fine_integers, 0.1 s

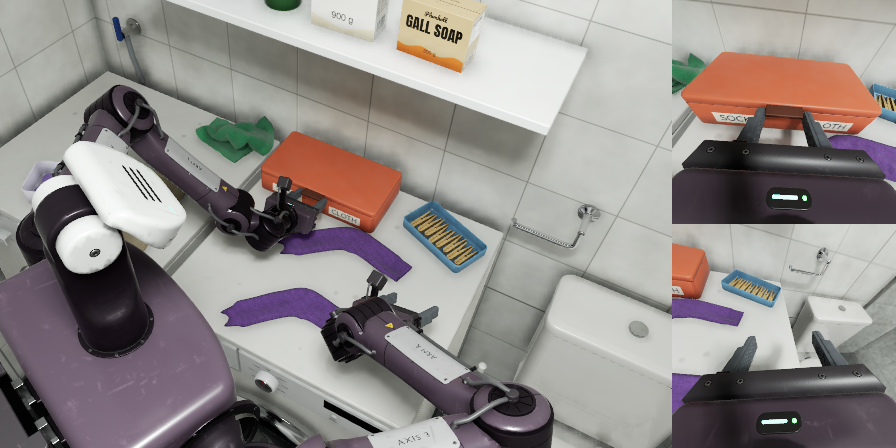R 552 -48 140, 89 5 -46, 22 -92 33, 80. L 628 339 66, 86 33 -38, 36 -93 0, 54. Base. Camera -32 -420 1118, 47 47 -75, 75 -66 5
55246,-4759,14022,24852,5483,15331,8000,62832,33888,6587,-24090,-4475,-16210,5404,0,0,0

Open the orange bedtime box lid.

55259,-4774,14003,24865,5487,15308,8000,62855,33867,6908,-24021,-4417,-16230,5097,2,2,-3
